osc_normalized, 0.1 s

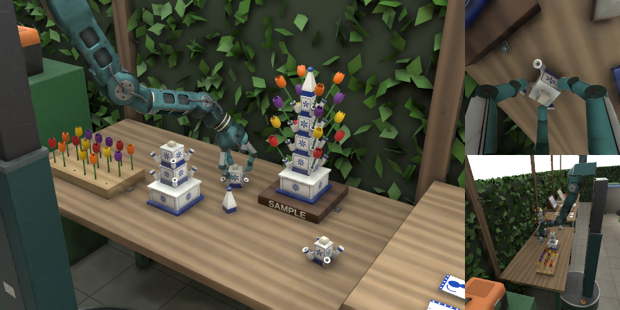R 509 -199 61, 17 -4 -98, -52 85 -12, 58, tips 0 -38 152, 32 19 152, -32 19 152. Base. Camera -643 -1071 836, 71 54 -45, 60 -80 -1

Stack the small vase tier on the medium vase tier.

[0.001, 0.000, -0.008, 0.000, 0.000, 0.000, 0.18, 0.000, 0.000, 0.000, 0.000, 0.000, 0.000, 0.000, 0.000, 0.000, 0.000, 0.000, 0.000]
